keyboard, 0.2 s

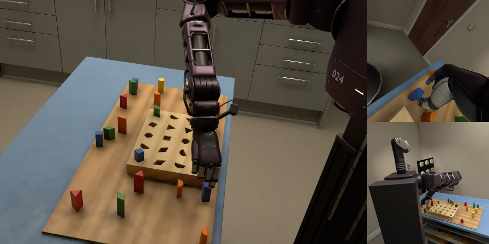R 107 594 625, 0 100 0, 15 0 -99, 22, tips 12 15 105, 13 63 105, 5 36 62, -8 34 55, -18 33 50. Base. Camera 675, 5 58 82, 100 -8 0

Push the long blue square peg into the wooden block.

> f18 x8 thumb 0 3 0 index 0 -2 0
